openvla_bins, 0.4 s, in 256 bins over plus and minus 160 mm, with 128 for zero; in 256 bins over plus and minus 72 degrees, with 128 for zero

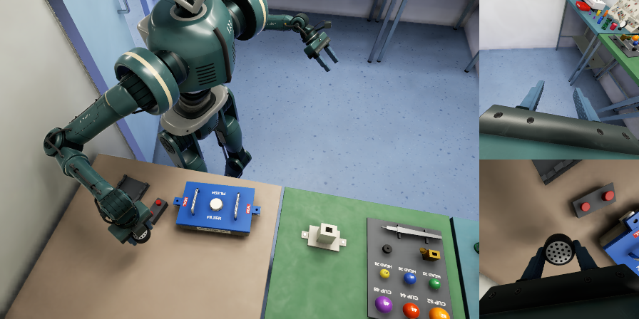R -301 228 932, 3 55 83, 64 -65 41, 53. L 375 -390 1245, 66 73 19, -61 67 -43, 57. Base. Camera 1840, -3 -55 -83

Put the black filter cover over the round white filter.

189 96 133 127 112 104 100 128 128 128 128 128 128 132 128 128 128
